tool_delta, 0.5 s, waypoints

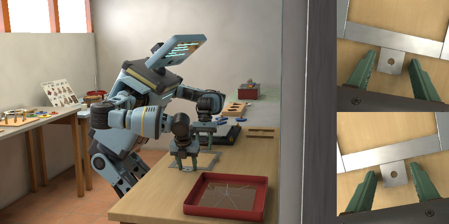R 58 518 1462, 12 94 33, 95 -1 -31, 50. L 147 519 1737, -10 94 -33, -95 1 32, 50. Base. Camera 533, -1 19 98, 100 4 0

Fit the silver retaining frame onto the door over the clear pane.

R501500498499500500450 L502500497500500500450 B500500500
